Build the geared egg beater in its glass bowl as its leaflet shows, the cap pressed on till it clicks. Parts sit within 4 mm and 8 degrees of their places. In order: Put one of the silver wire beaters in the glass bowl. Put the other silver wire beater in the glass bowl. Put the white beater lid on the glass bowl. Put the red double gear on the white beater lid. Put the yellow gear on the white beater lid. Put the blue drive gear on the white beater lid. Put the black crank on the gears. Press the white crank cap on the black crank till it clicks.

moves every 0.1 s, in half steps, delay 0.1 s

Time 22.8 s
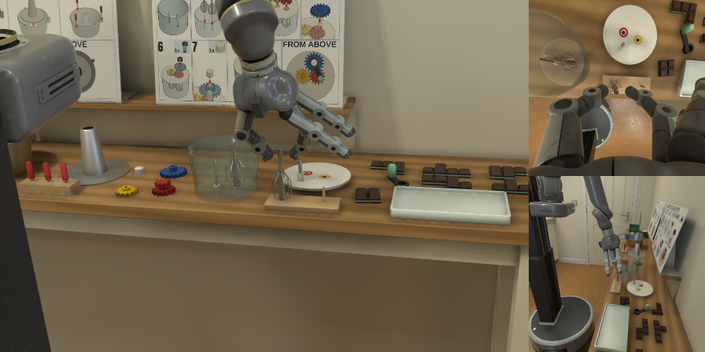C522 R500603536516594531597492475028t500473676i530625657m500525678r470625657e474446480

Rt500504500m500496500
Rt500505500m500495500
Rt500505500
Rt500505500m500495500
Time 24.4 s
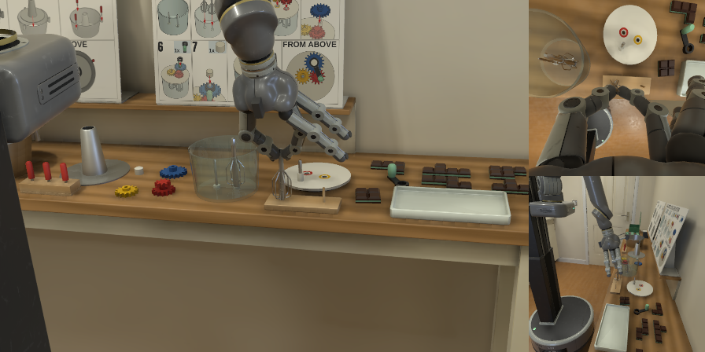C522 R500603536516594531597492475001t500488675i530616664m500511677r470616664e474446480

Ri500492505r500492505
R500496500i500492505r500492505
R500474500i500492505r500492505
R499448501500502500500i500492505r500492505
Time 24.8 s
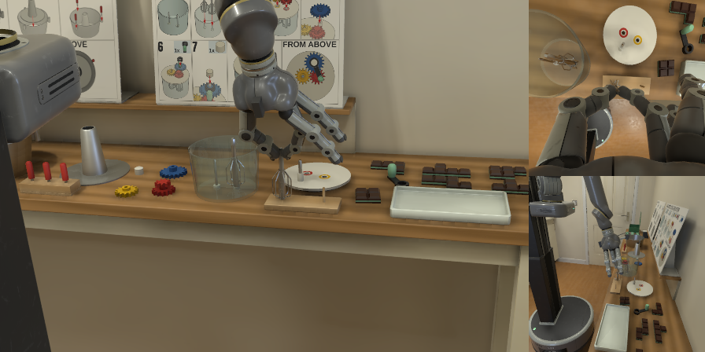C522 R500602536516594531597492475000t500488675i530607670m500511677r470606671e474446480

R490428507500506500500i500492504r500492504
R481426512500510500500
R476446518500516500500
R471468519497522500500i500496501r500497501
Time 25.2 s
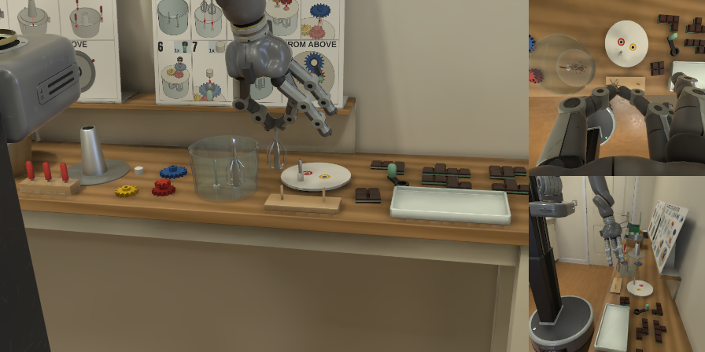C522 R497587538518594531595492469000t500488675i530598675m500511677r470597675e462435479

R471478519497524500500
R470478520499524499500
R471480516499522499500
R473482515499522499500
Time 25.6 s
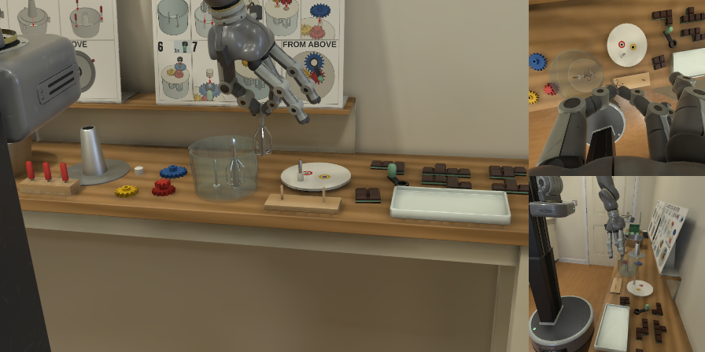C522 R491581542523594526588492453000t500488675i530594676m500511677r470595676e444430488

R474484516499522499500
R474484516499520499500
R473482515499520499500
R471482516499522499500
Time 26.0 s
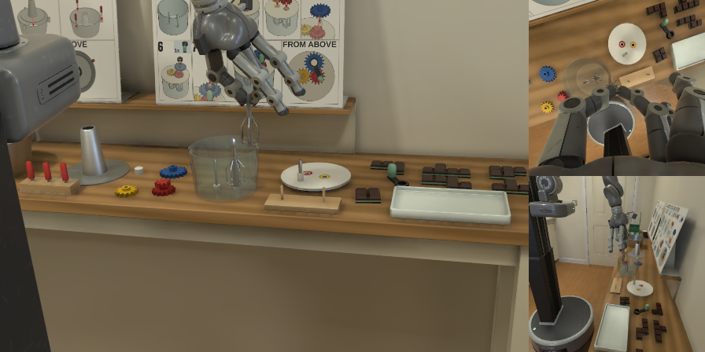C522 R485578545527594522579491439000t500488675i530594676m500511677r470595676e426430496

R471482519499524499500
R470482520499524499500e409520523
R468480519499524499500e413522519
R463492525499526499500e415534523
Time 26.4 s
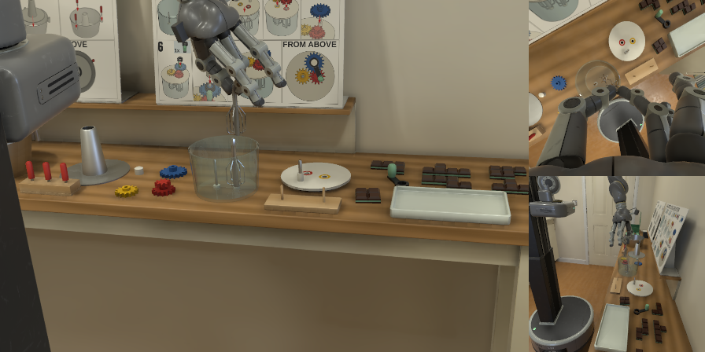C522 R479573549531594516566491426000t500488675i530594676m500511677r470595676e406433501

R450516537499526499500e414552532
R448536541497520500500e431558535
R458544534
R477536519
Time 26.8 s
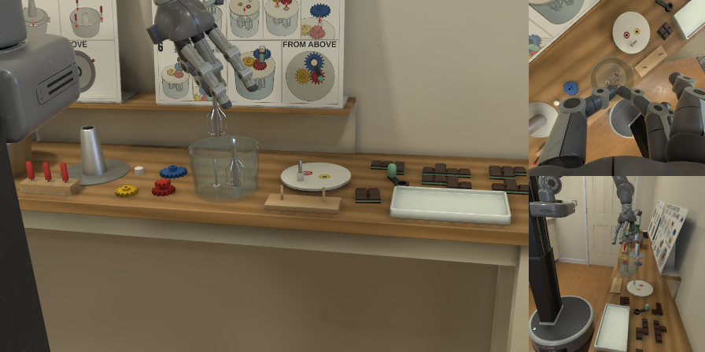C522 R467579557533594509553490416000t500488675i530594676m500511677r470595676e387445509

R493516507
hold
hold
hold
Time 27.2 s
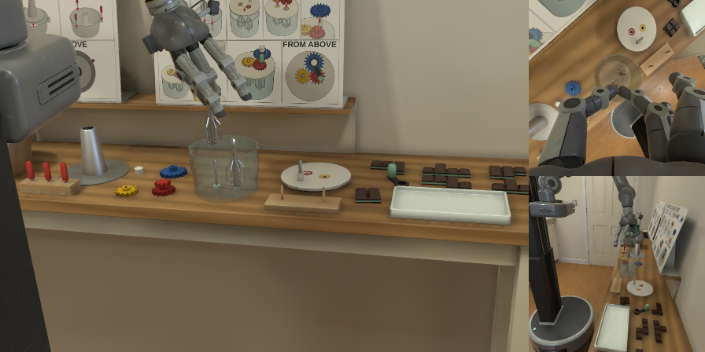C522 R466581558533594509553490416000t500488675i530594676m500511677r470595676e387447510

R501514499501502499500
R500528497501506499500
R499532499
R500528500
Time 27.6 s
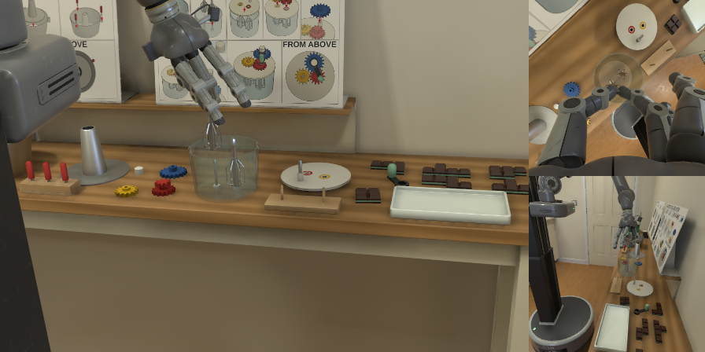C522 R466586558534594509551490414000t500488675i530594676m500511677r470595676e387450512

R501522499
R501520499
R500524500
R500528500
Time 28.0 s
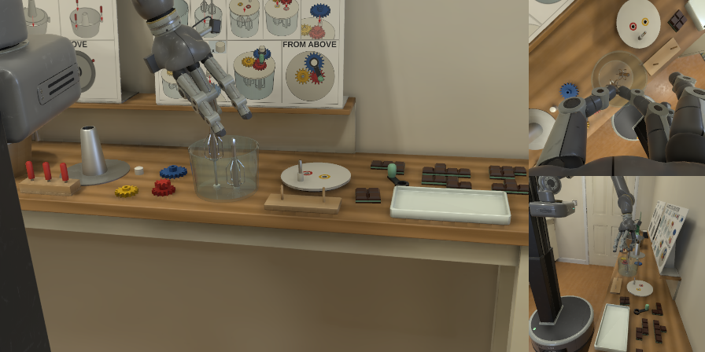C522 R466590558534594509551490414000t500488675i530594676m500511677r470595676e388452514

R500534500
R500538500
R500534500
R500530500
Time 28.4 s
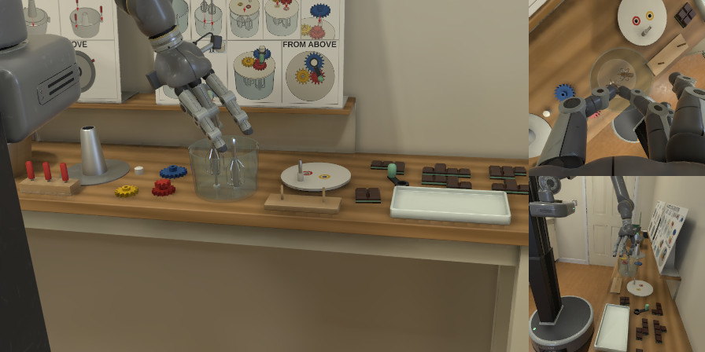C522 R467598558534594509551490414000t500488675i530594676m500511677r470595676e391456517

R500524500
R500516500
hold
hold
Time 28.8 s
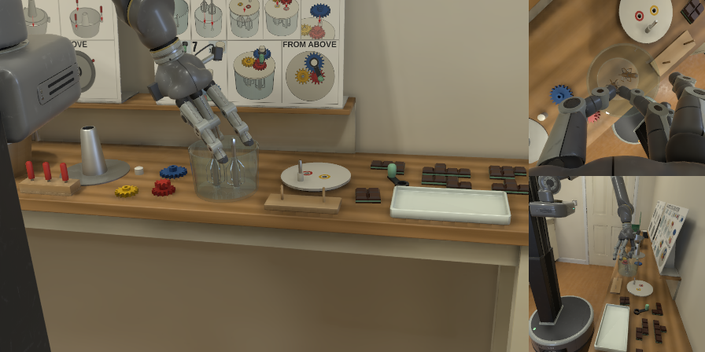C522 R467603558534594509551490414000t500488675i530594676m500511677r470595676e393459520

R499500499
hold
Rt500520491m500467482
Rt500507497m500488495
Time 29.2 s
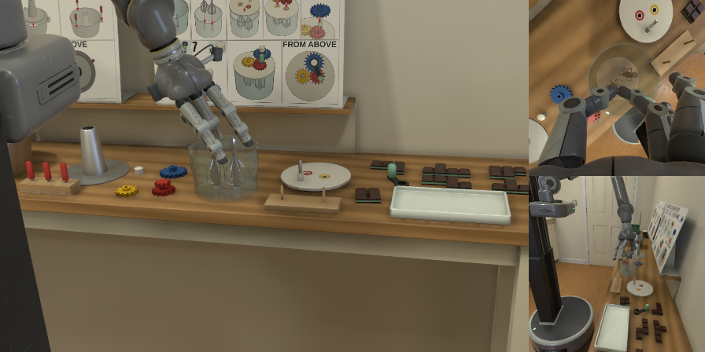C522 R466603558534594509551490414000t500488675i530594676m500511677r470595676e393459520

Rt500499500m500501500
Rt500498500m500502500
Rt500497500m500502500
Rt500496499m500503499
Rt500494500i500514493m500505500r500514493
Ri500517491r500520489
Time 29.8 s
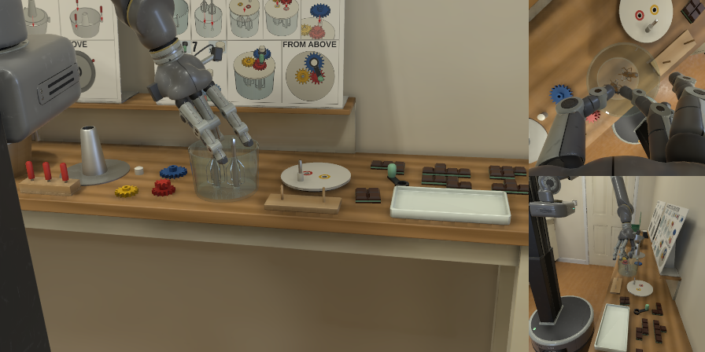C522 R466603558534594509551490414009t500483675i530594676m500515678r470595676e393459520

Ri500521488r500522486
Ri500515490m500501500r500515489
Ri500512491r500511491
Ri500508493
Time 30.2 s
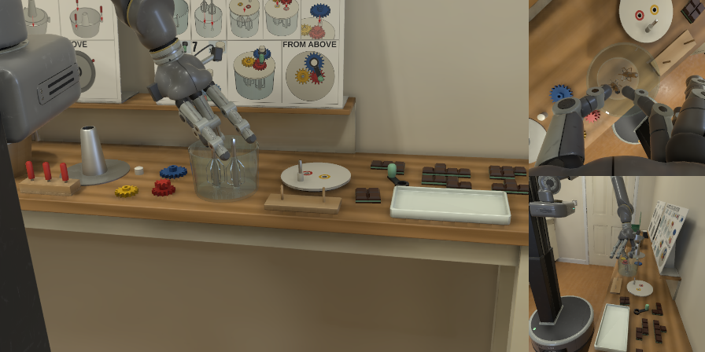C522 R466603558534594509551490414016t500479675i530617663m500519678r470619662e393459520

Ri500506495r500504497
Rr500502498
hold
R503496500t500496500m500504500
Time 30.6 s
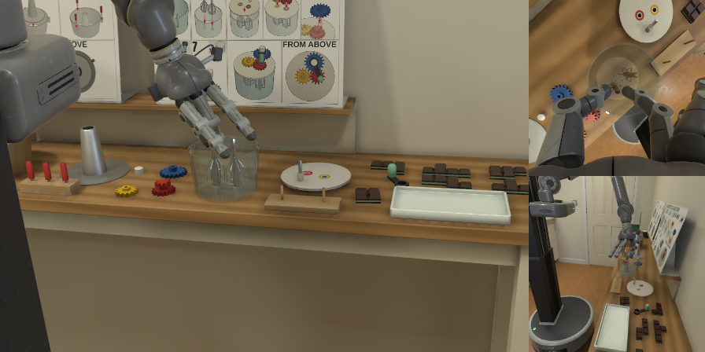C522 R466603558534594509551490414017t500479675i530625657m500519678r470624658e393459520

R506476500
R514454500m500503500
R533448499500494500500
R551456498499486501500
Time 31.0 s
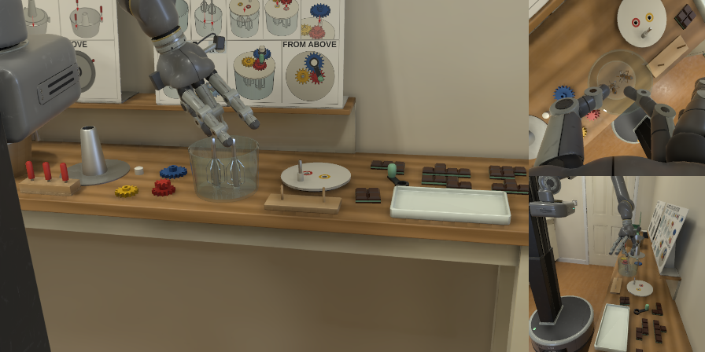C522 R469596558534594510552490415023t500475676i530625657m500522678r470624657e392456518

R554476501499478501500
R545494501497470503500
R541504500496460501500
R541506500496454501500
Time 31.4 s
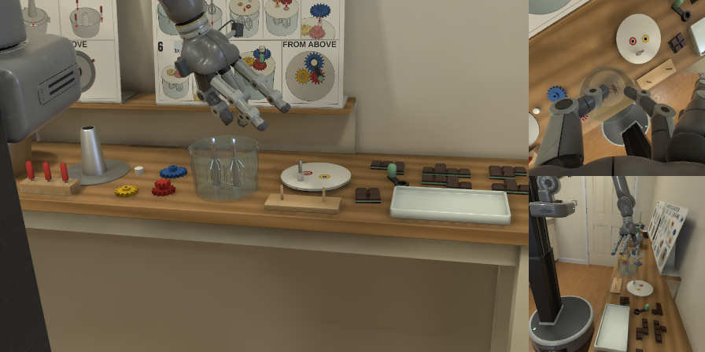C522 R479592558530594514568489427024t500475676i530625657m500522678r470624657e406449515

R545508501497452503500
R548510501496450504500e615490470
R548508501496450504500e608496469
R545510501496450504500e604502467
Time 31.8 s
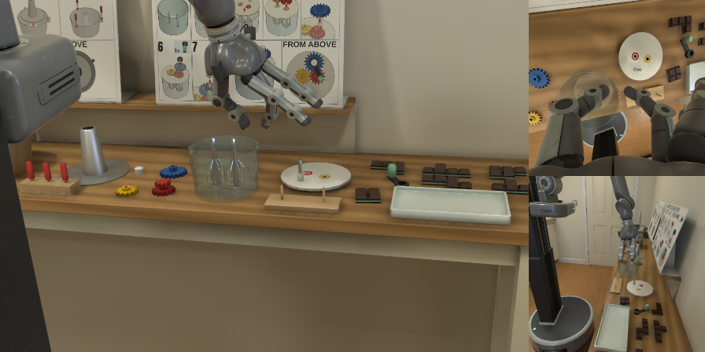C522 R491594558521596521592488463024t500475676i530625657m500522678r470624657e436445509

R547510500498450504500e597510466
R547512500498450504500e587516467
R548510501496450504500e581520470
R547510500496450504500e573526475
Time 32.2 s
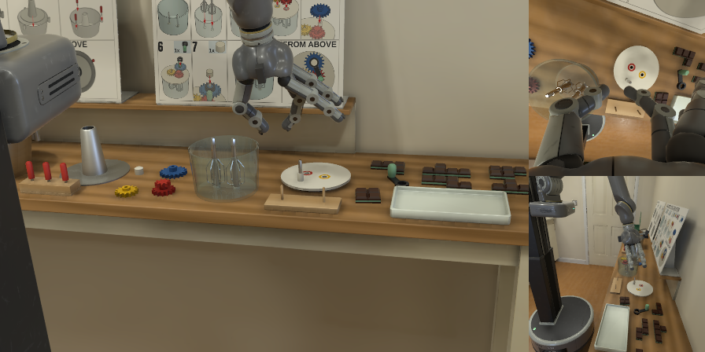C522 R500597559511596524599489496024t500475676i530625657m500522678r470624657e450448504

R547518500496450504500e568534479
R544524497497454503500
R530536491499470501500
R513542488499488501500
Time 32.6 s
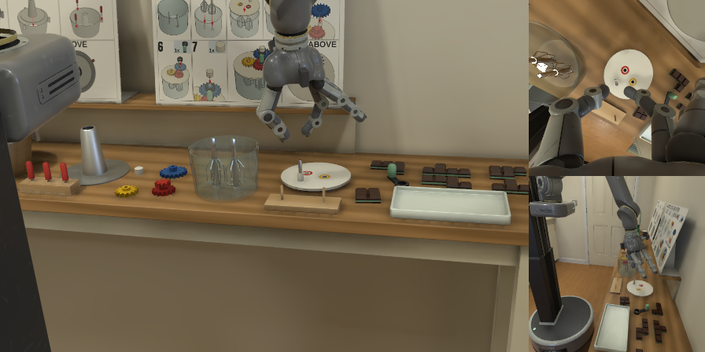C522 R509601558501597523594492532024t500475676i530625657m500522678r470624657e465455499

R503528492
hold
R500500500501500499500
hold
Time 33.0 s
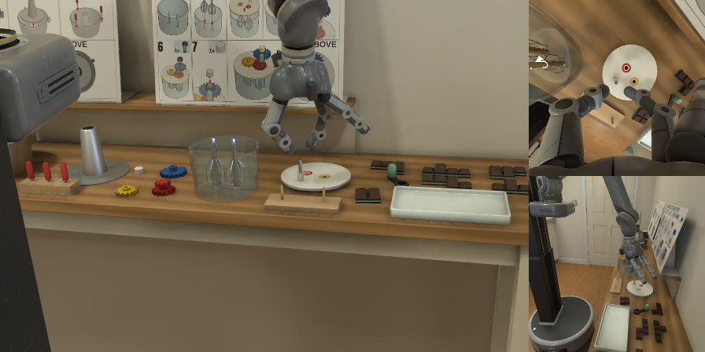C522 R510606557500598522593493535024t500475676i530625657m500522678r470624657e469459499

hold
R500520503
R500538506500502500500
R500546508
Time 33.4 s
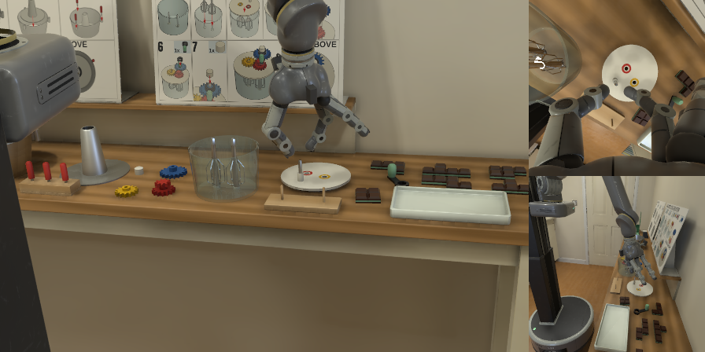C522 R510609557500597522593492535024t500475676i530625657m500522678r470624657e470461499

R500542508
R500532503
R500520500
R500510500
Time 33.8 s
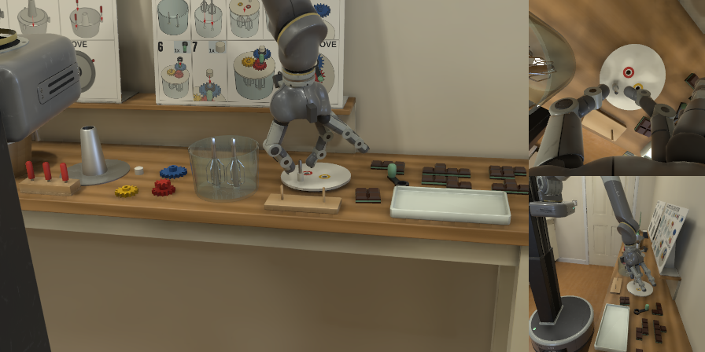C522 R510618558500597522594492534024t500475676i530625657m500522678r470624657e472469502

hold
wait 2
Rt500504500m500495500
hold
Rt500504500m500495500
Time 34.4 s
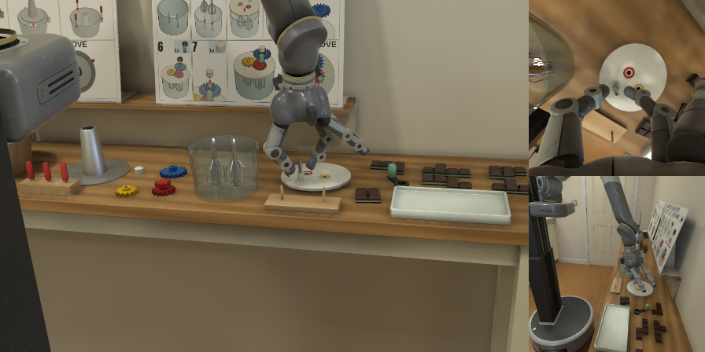C522 R510618558500597522594492534023t500476676i530625657m500522678r470624657e473469502

Rt500504500m500495500
Rt500504500m500495500
Rt500504500m500495500
Rt500504500m500495500
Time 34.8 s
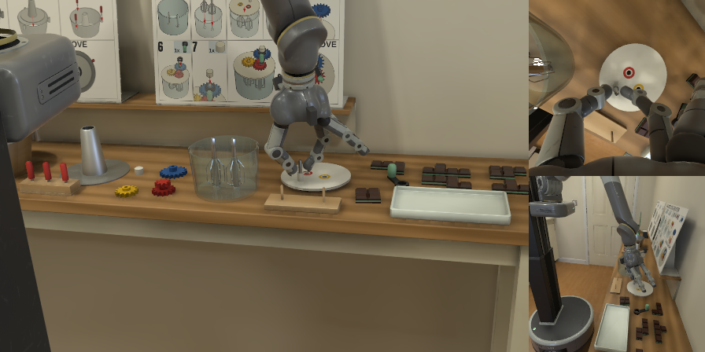C522 R510618558500597522594492534011t500480676i530625657m500515678r470624657e473469502

Rt500504500m500495500
Rt500504500m500495500
Rt500499500m500498499
Rt500510496i500496503m500483492r500498502
Rt500520490i500493506m500468481r500495504
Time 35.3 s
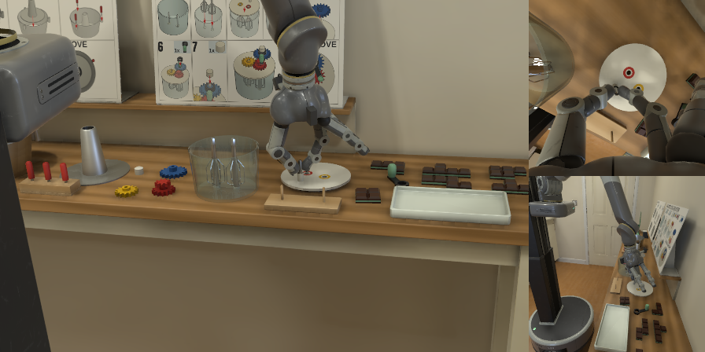C522 R510618558500597522594492534004t500483676i530625657m500511678r470624657e473469502

Rt500528485i500493506m500460474r500493506
Ri500492506r500492506
Ri500492506r500492506
Ri500492506r500492506
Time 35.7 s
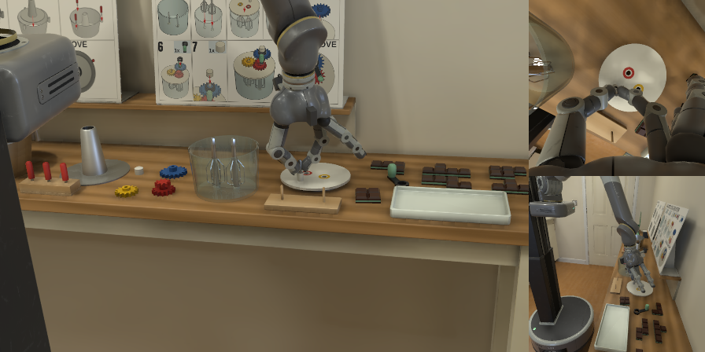C522 R510618558500597522594492534000t500486675i530616664m500509677r470617663e473469502

Ri500492505r500492505
Ri500492505r500492505
Ri500492505r500492505
R500482500i500492505r500492504
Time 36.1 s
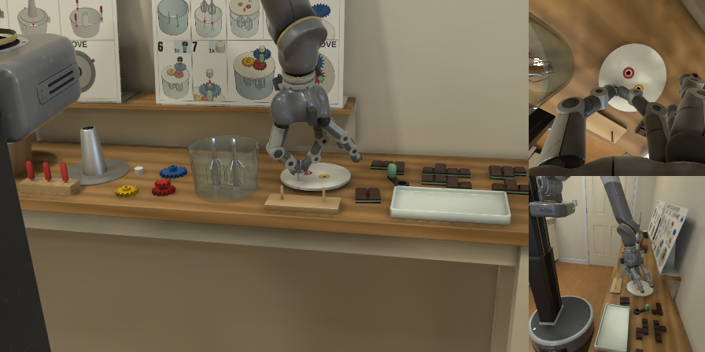C522 R510618558500597522594492534000t500486675i530606671m500509677r470607669e473469502

R499452499i500493504r500492504
R499428496500502500500r500492504
R497416491500504500500
R495424491500514500500
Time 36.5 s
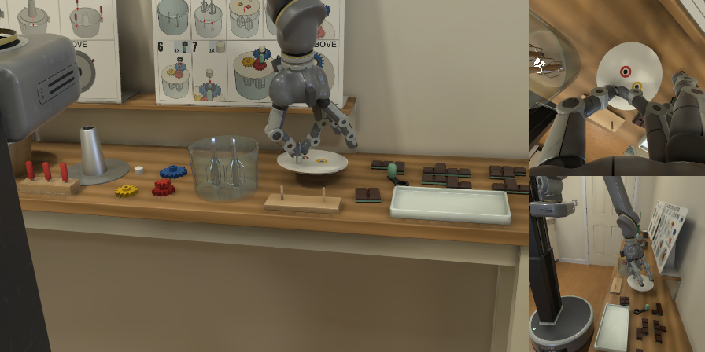C522 R510607558501597523594492533000t500486674i530599675m500509677r470598674e470462500

R489446497500526500500
R486466502499534499500
R484476504499536499500
R484482504499536499500t500525487i500498500m500460474r500499501
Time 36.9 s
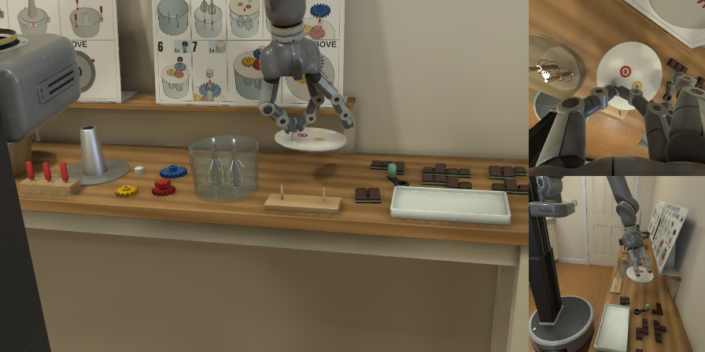C522 R508596557506597522599491513000t500486674i530598675m500509677r470596676e461451500

R486486502499536499500
R486488502500536500500i500498501
R487488504499536499500
R484490504500538497500
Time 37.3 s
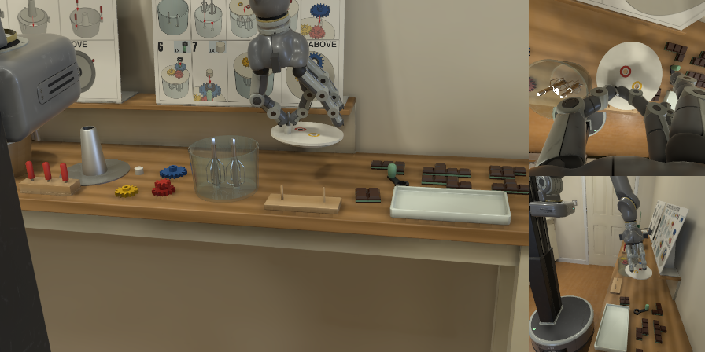C522 R505593558512597519598491485000t500486674i530596676m500509677r470595676e450448504

R482492504500540497500
R482492504499546499500
R480490505499552499500
R479490509499554496500
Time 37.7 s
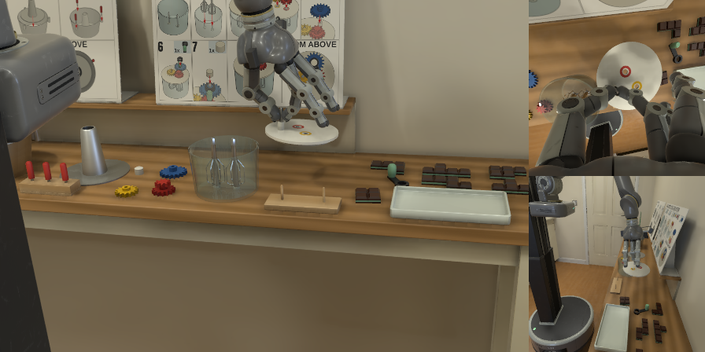C522 R501591559518597514587490452000t500486674i530596676m500509677r470595676e437448510

R477490508499554496500
R479490507499556499500
R481488507499556499500
R480490508497556497500e441532523
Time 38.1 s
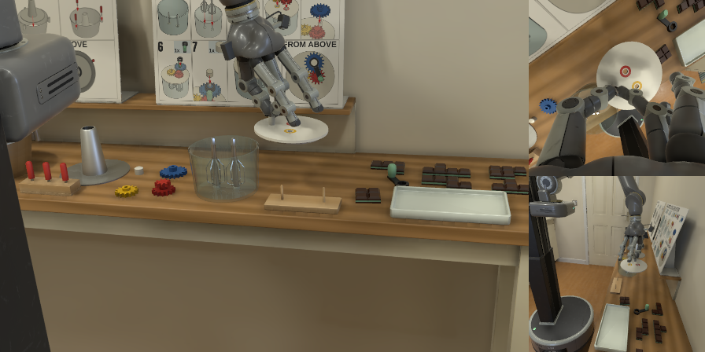C522 R497588560524597504559489420000t500486674i530596676m500509677r470595676e420453518

R479490507497554497500e450532520
R479490507497556497500e457534519
R480490508499556499500e467534518
R481492507497556500500e476532515
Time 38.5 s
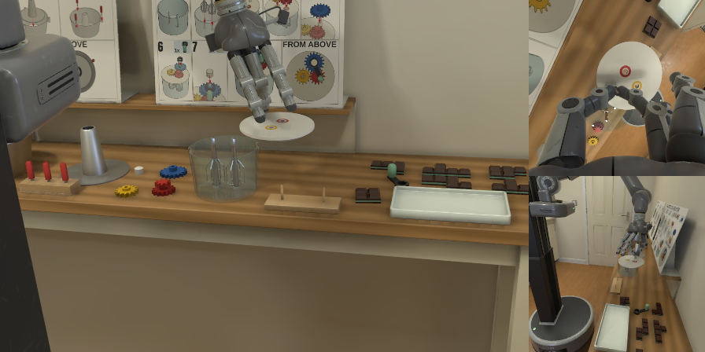C522 R492586561524597492520487403000t500486674i530596676m500509677r470595676e409460522

R480490505497556500500
R480490505497556500500
R483490505497556500500
R483490505497556500500
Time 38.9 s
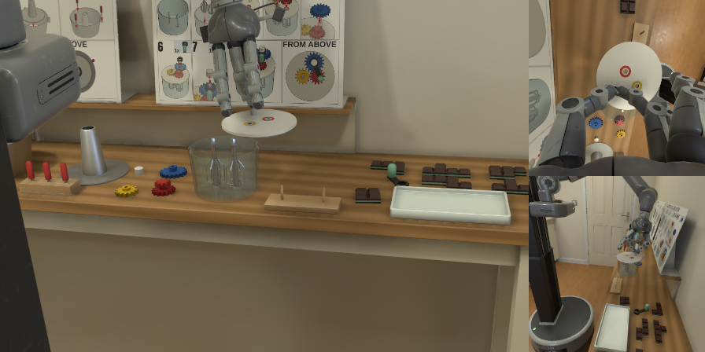C522 R487584562519596481477486404000t500486674i530596676m500509677r470595676e405466525

R483490505497556500500
R480492505499556501500
R479496507499556501500
R476508509497546500500
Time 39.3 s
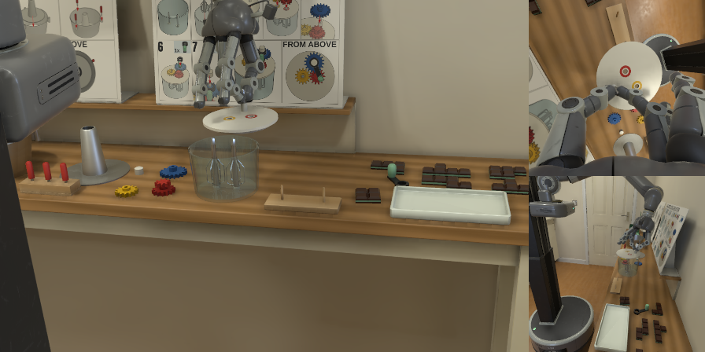C522 R483582564509596474438485423000t500486674i530596676m500509677r470595676e407470527

R473526512499530501500
R477528511500516500500
R490514504
hold
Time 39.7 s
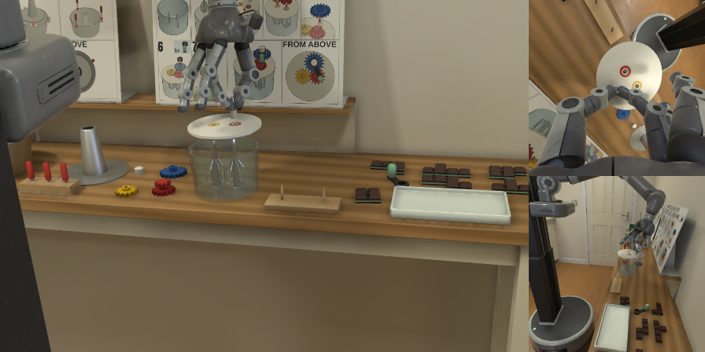C522 R477586566504596472424484437000t500486674i530596676m500509677r470595676e408474528

hold
hold
R500504500500506503500
R500506500498512504500
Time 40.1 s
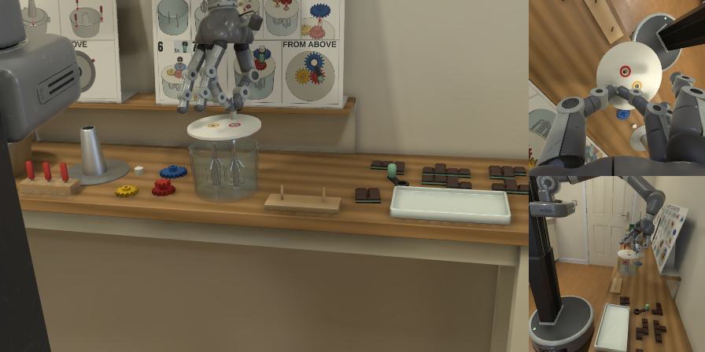C522 R477586566503596472423484438000t500486674i530596676m500509677r470595676e408474528

R503508500497516503500
R501508501499514501500
R500512500
R499514501501502501500
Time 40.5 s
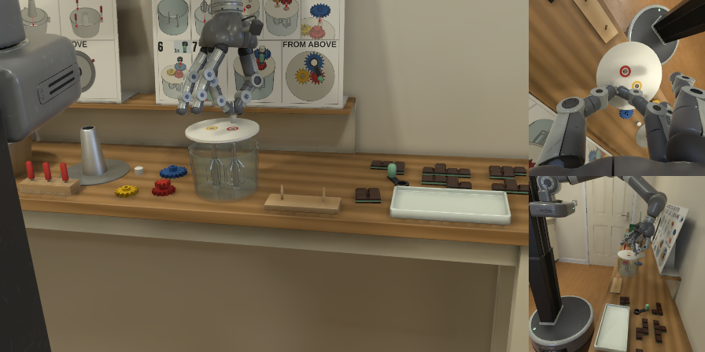C522 R478588566499596471418482446000t500486674i530596676m500509677r470595676e412476529

R500514500
R501514501
R500514500
R500512500
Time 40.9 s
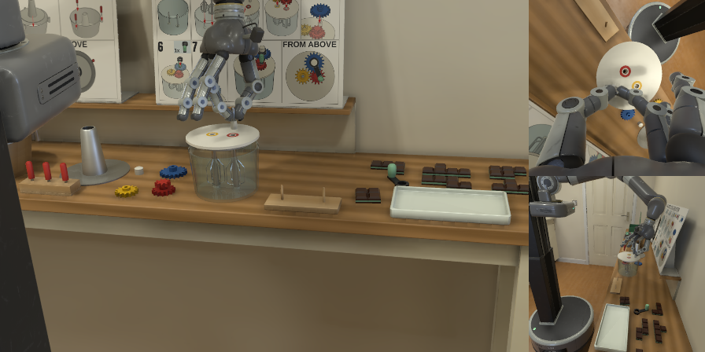C522 R478592566498596471418482446000t500486674i530596676m500509677r470595676e413478530

R500512500
R500512500
R499510499
R499508499
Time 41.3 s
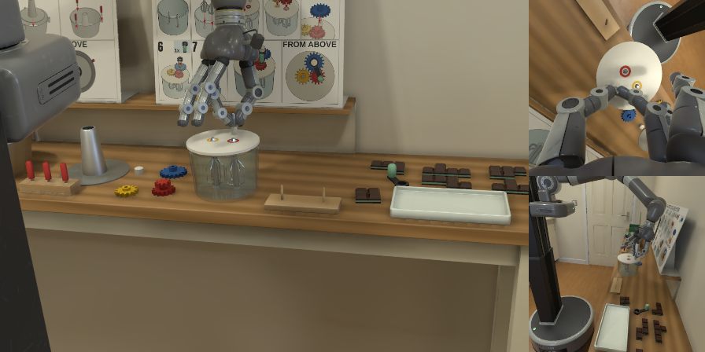C522 R478595566498596471418482446000t500486674i530596676m500509677r470595676e413480530

R501508499
R501508499
hold
hold
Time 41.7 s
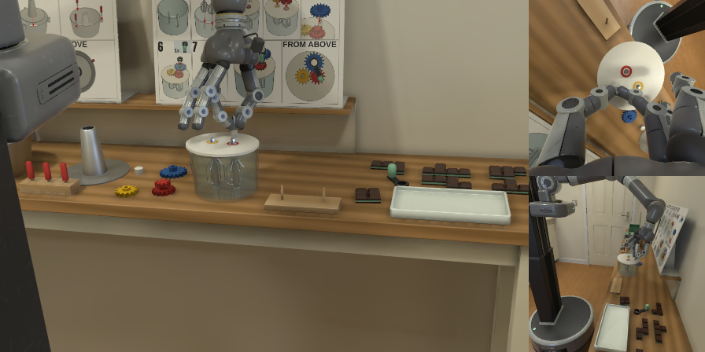C522 R478596566498596471418482446000t500486674i530596676m500509677r470595676e413481531

R500498500
R501492499
R501490499
R500492500
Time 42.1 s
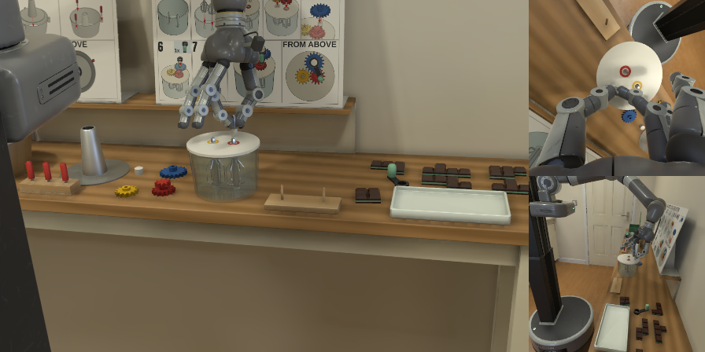C522 R478595566498596471418482446000t500486674i530596676m500509677r470595676e413481530

R500500500
R500506500
R500510500
R500508500
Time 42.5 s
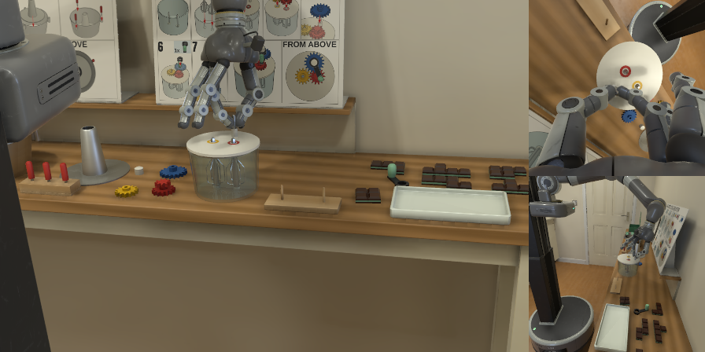C522 R478596566498596471418482446000t500486674i530596676m500509677r470595676e413481530

hold
hold
R499498499
R497492500
